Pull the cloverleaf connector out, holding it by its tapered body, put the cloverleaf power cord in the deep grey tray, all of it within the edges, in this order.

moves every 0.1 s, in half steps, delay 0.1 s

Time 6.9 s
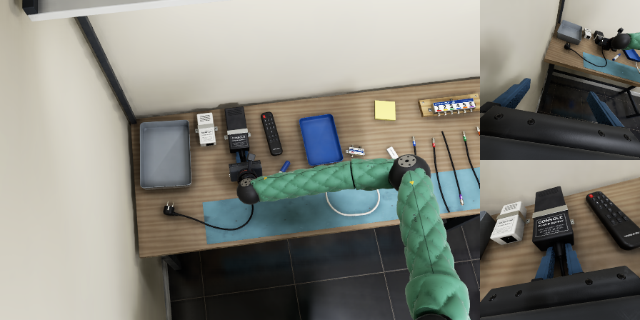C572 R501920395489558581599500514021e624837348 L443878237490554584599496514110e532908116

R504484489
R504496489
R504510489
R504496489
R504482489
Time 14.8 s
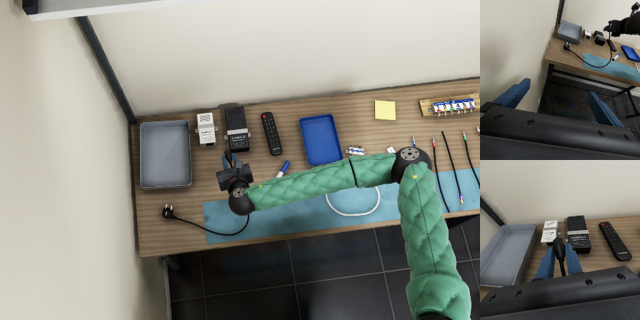C572 R488886381478550584595494529021e622829353 L443878237490554584599496514110e532908116

R452400480508486498500
R448404478508486498500
R445404479510486499500
R441406479510488499500
R437410477510488499500
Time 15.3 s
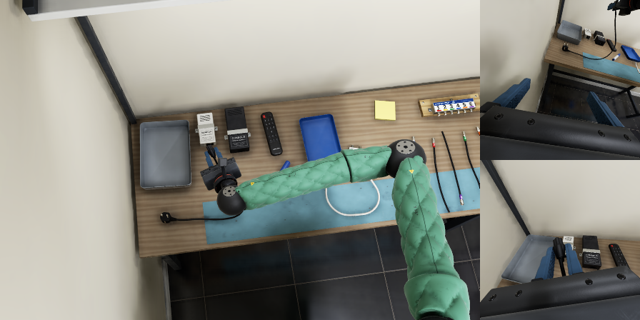C572 R475861376468544584591489541021e615823356 L443878236490554584599496514110e532907116

R434414475510488499500
R430416477509488500500
R427418478509488500500
R426422477509488500500
R423422474509488500500
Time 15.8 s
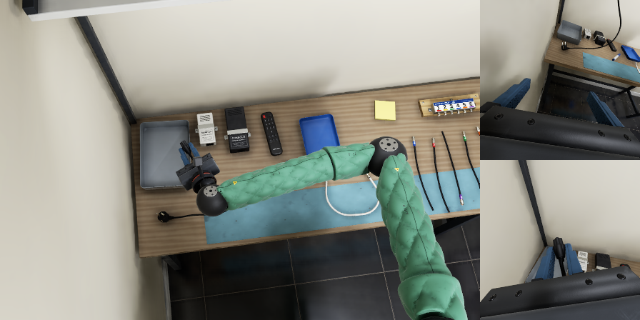C572 R456839371459538583586484549021e601821357 L443878236490554584599496514110e532907116

R423424474511488501500
R422424475510488503500e427482496
R422424475508488502500e423478494
R424422476509488500500e425482491
R425424475509488500500
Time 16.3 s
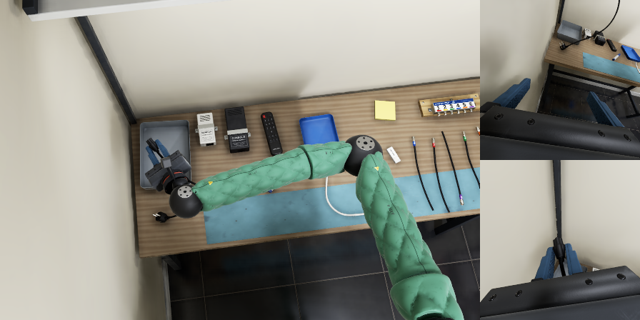C572 R435820365450531581580481556021e583817356 L443878236490554584599496514110e532908116

R428428476509490500500
R436438479508492502500
R454454484506494501500
R475470488504496500500
R492484493
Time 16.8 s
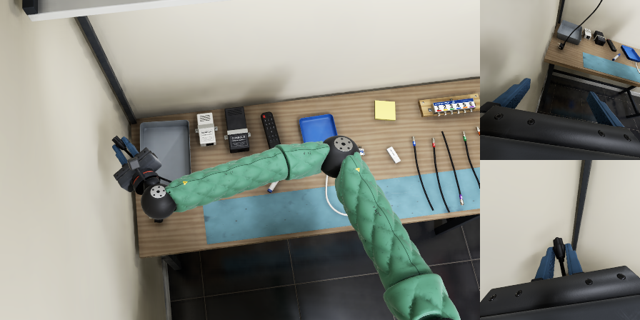C572 R417803361444525579576477561021e567812353 L443878236490554584599496514110e532908116

hold
hold
R500496496
hold
hold
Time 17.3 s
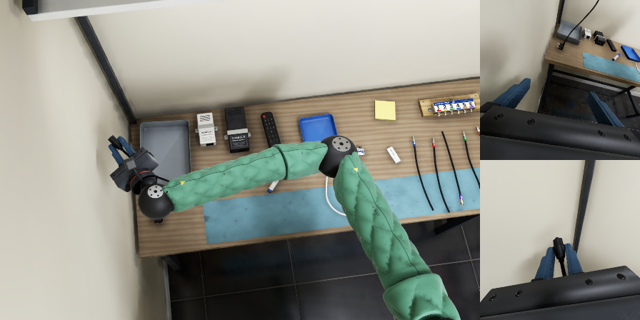C572 R416802360443524579575476562021e566812353 L444878236490554584599496514110e532908116

R500496496
hold
hold
hold
hold
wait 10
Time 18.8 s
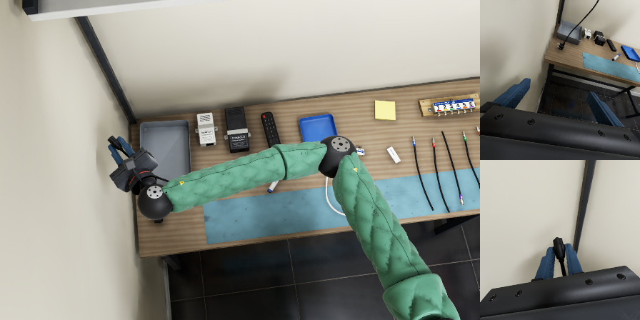C572 R416802360443524579575476561021e566812353 L444878236490554584599496514110e532908116

hold
hold
hold
hold
hold
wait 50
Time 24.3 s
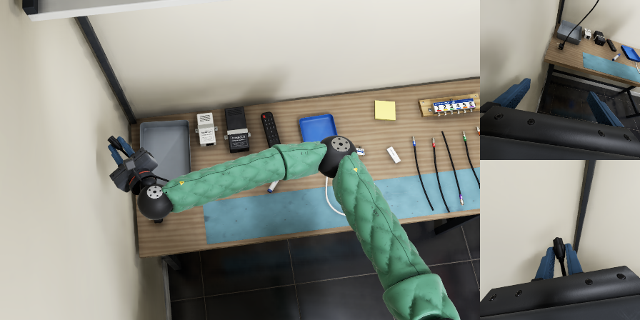C572 R416802360443524579575476561021e566812353 L443878236490554584599496514110e532908116

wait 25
R502490501
R500480509501498503500
R499458527503498504500
R500434546506498506500
R500416566507498508500
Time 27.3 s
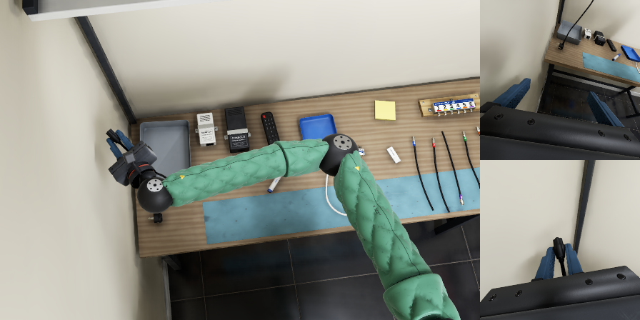C572 R416796365442522579575477562021e566810354 L443878236490554584599496514110e532908116

R498408581509498509500
R497410588510498510500
R497426588509498512500
R497452588509498512500
R497476588510498510500
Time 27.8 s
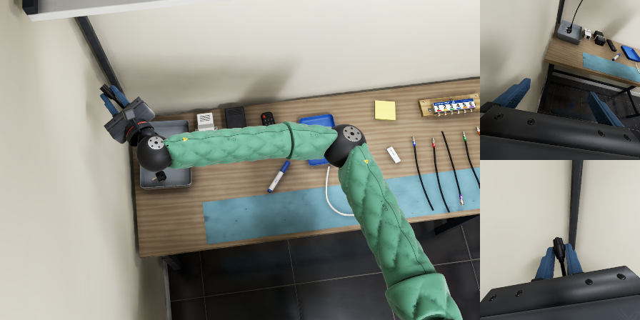C572 R415776387439510579576479561021e569802357 L444878236490554584599496514110e532908116

R497500588512498511500
R497518588511498513500
R499534589509498512500
R499542584510498510500
R499554577509498509500
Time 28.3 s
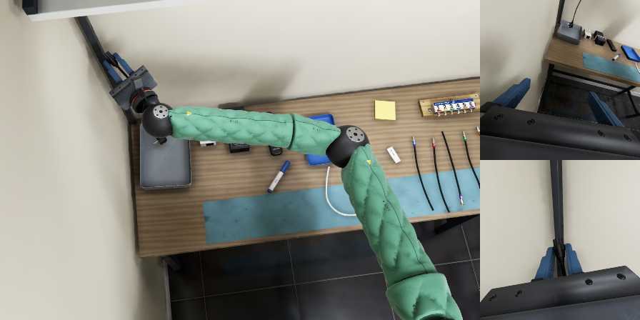C572 R414780412438497578577481561021e572804357 L443878237490554584599496514110e532908116

R498562561507498508500
R499570538
R499578518500500500500
R499586502493504496500
R496594491486506492500
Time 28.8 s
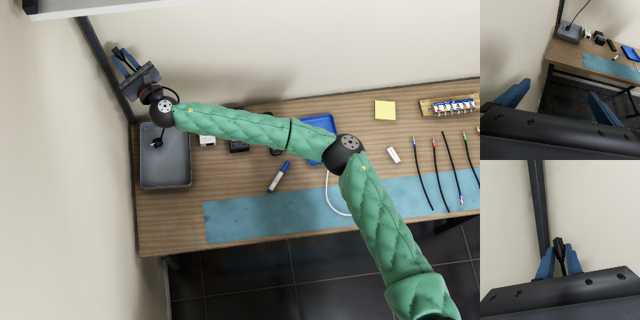C572 R413800425437492578577482561021e571813355 L443878236490554584599496514110e532908116

R494600485484508491500
R494600485484508491500
R496600486483506493500
R497600489485506494500
R499598493486506497500e468530475
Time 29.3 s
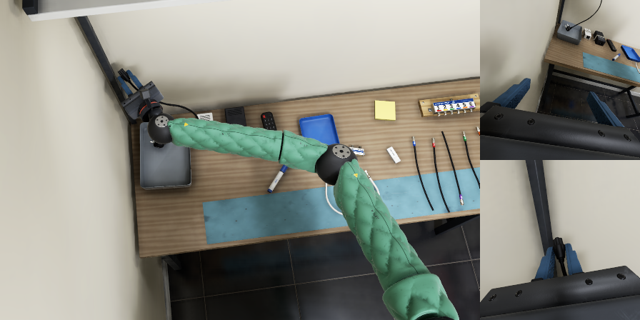C572 R412828423442508581580486558021e568821351 L443878236490554584599496514110e532908116

R499598493487506499500e467534473
R500596496488506505500e465540469
R502594496490506506500
R502594496491504509500
R503594499491504511500
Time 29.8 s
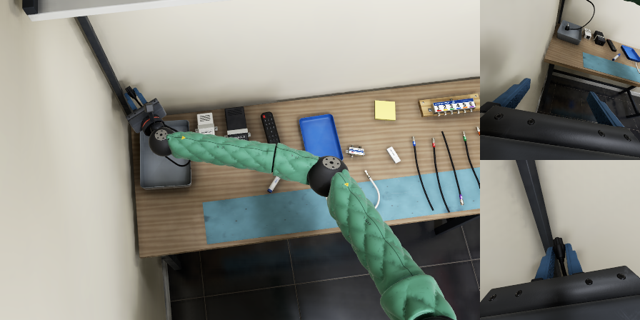C572 R411855422446515583583494555021e564830345 L443878236490554584599496514110e532908116

R500592500491502513500
R500584500490500515500
R500580500490498518500
R503576499489496519500
R501576498489494519500
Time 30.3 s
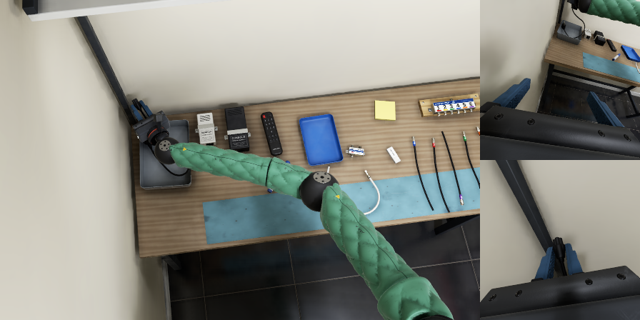C572 R411879423444515581583511555021e559841337 L443878236490554584599496514110e532908116

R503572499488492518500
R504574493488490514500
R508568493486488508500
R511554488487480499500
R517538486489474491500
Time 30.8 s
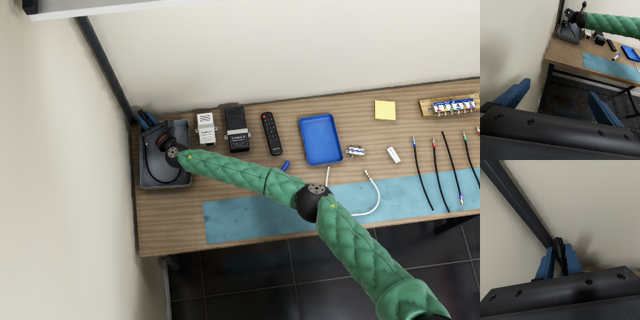C572 R412901423433519572574527561021e557849330 L443878236490554584599496514110e532908116

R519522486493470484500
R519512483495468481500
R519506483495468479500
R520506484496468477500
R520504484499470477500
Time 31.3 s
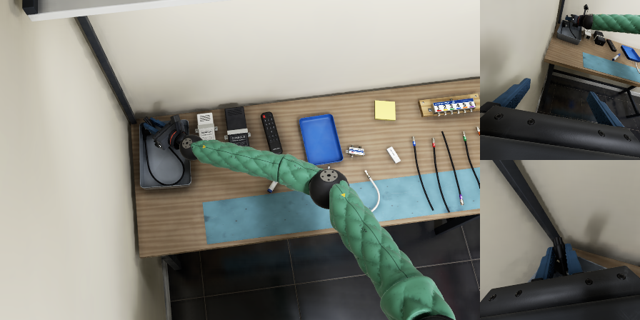C572 R416907419421532553560521577021e566842339 L444878236490554584599496514110e532908116

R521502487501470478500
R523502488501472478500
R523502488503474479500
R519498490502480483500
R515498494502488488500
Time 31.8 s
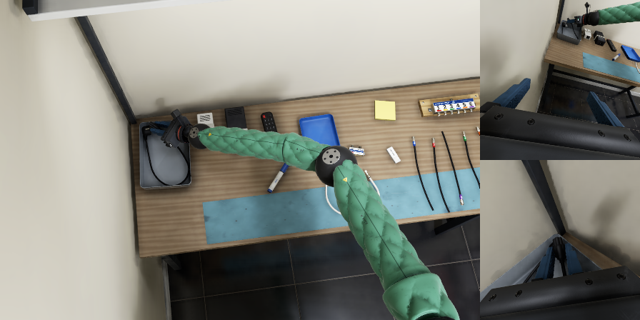C572 R422910416418547533542510590021e568823350 L444878237490554584599496514110e532908116

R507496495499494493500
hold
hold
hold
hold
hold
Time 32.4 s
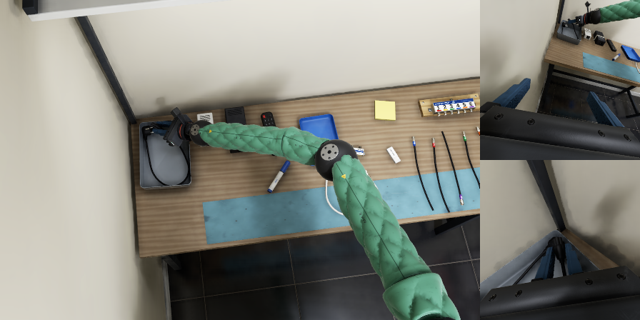C572 R423910416419551530539509592021e567817352 L444878237490554584599496514110e532908116

R500494496
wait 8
R499494497
hold
R501500494502498496500
R506510494501498489500
R508520493500496479500
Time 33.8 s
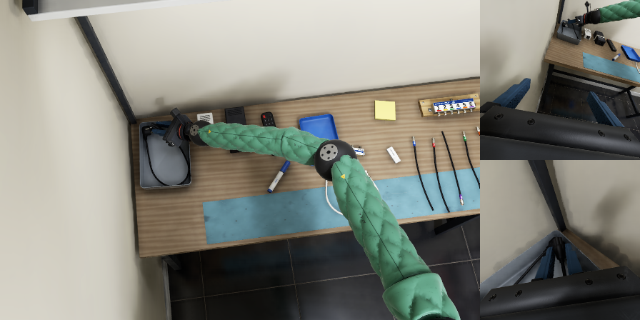C572 R423910415420552530539508592021e566816352 L443878236490554584599496514110e532908116

R509526496499494472500
R512524500501494473500
R512516500501496478500
R508508498501498487500
hold
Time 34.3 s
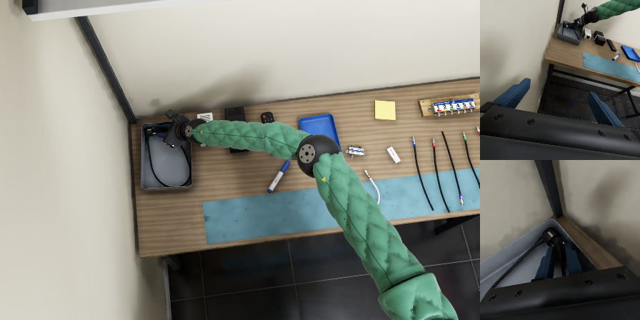C572 R425917415430566526536501593021e552803350 L443878236491554584599496514110e532908116

R504498497
hold
hold
hold
hold
hold
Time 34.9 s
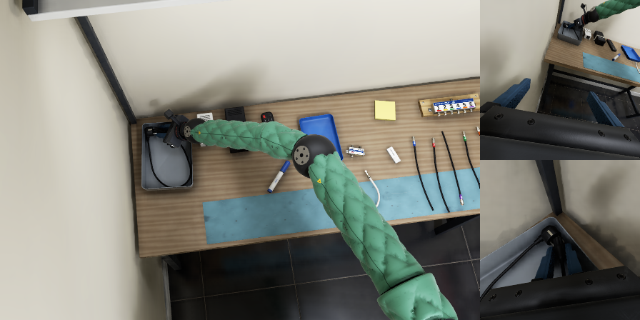C572 R425918415431568526535500594021e549801349 L443878236490554584599496514110e532908116

hold
hold
hold
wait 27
R502494496501500498510
R502494496501500498508
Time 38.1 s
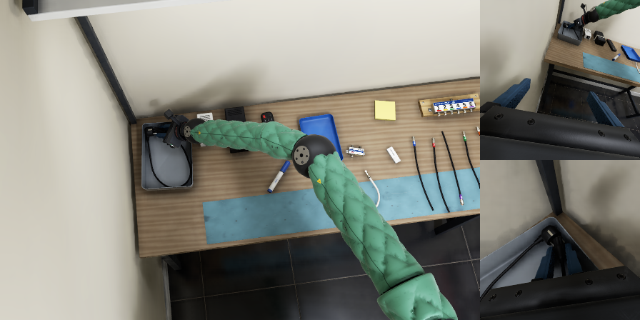C572 R425918415431568526535500594021e550801349 L443878236490554584599496514110e532908116

R501494498500500500500
hold
R503488495
R506476494
R510458494
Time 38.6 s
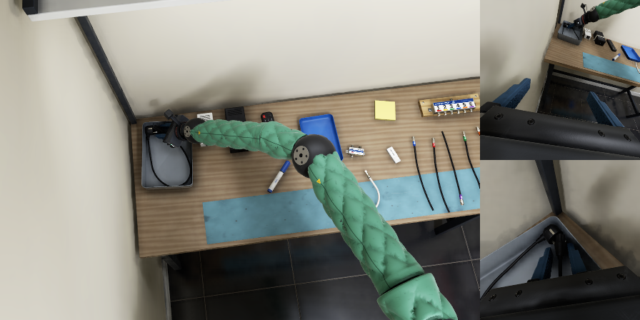C572 R425918415432568526535500594029e549800350 L443878236490554584599496514110e532908116

R516442491
R523428488500502500504
R535426483502506501500
R551436478501514503500
R570448472501522503500e528428515
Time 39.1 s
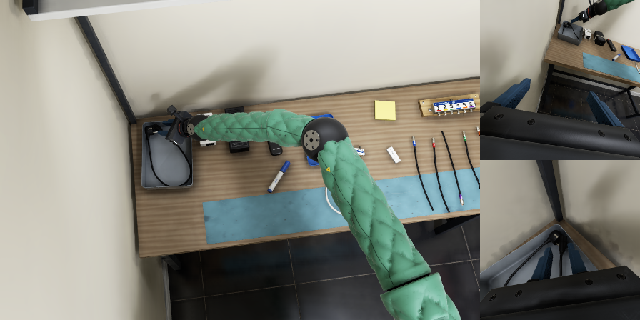C572 R430903413432568528537499593034e555782355 L443878236490554584599496514110e532908116

R586460468503528504500e549446518 Le491498509
R595466464503530504500e573472524
R598470463503532504500e595498527
R594468463503532504500e603522525 Le492500507
R589468462503532504503e607538522
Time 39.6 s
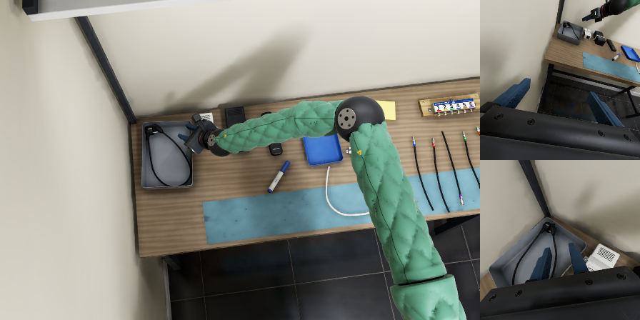C572 R452893405438564545559500581033e575768362 L444878236490554584599496514110e532908116

R580472467503528504500e597546515 Le490498506
R562476475504520502500e571540507
R542484482504514502500e539532503
R524490490502508501500e518520501 L499498497e494502511
hold
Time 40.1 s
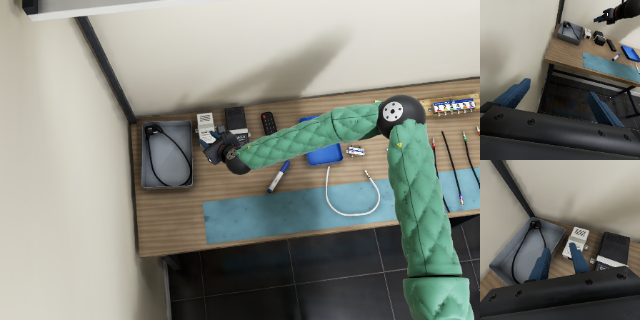C572 R471886397448561560575500566036e600775365 L444877236490554584599496514110e531908116

hold
hold
R502494496
R502494496
hold
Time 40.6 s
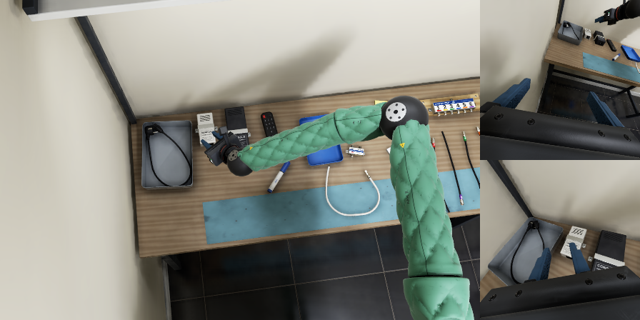C572 R472886397449562560576499565036e602776365 L443878236490554584599496514110e532908116

R502498496 L501498498
hold
hold
R501496498
hold
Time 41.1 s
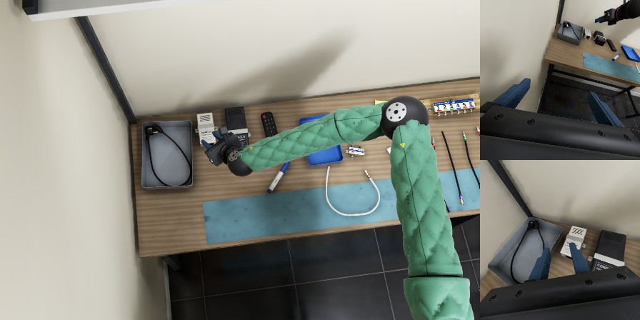C572 R472887397449562560576499565036e602776365 L443878237490554584599496514110e532908116

hold
hold
hold
hold
hold
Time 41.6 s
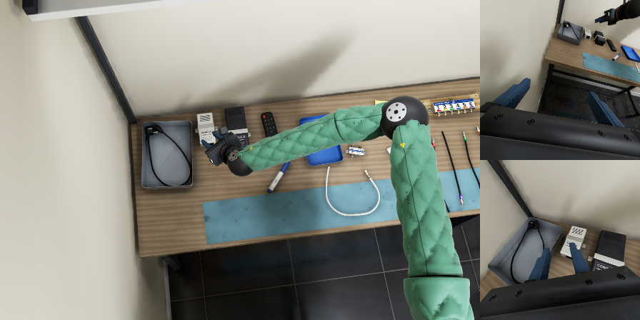C572 R472887397449562560576499565036e602776365 L443878237490554584599496514110e532908116

done
